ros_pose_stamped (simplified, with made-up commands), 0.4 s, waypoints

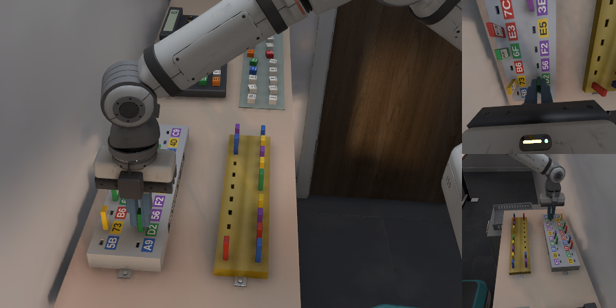R 693 176 27, 1 1 -100, -100 -5 -1, 7. Camera 498 773 636, 8 -78 -62, -99 -12 3
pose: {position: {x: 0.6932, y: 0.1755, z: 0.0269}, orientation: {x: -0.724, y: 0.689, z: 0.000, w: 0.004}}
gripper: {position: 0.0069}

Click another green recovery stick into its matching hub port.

pose: {position: {x: 0.6934, y: 0.1756, z: 0.0266}, orientation: {x: -0.727, y: 0.687, z: 0.000, w: 0.004}}
gripper: {position: 0.0173}
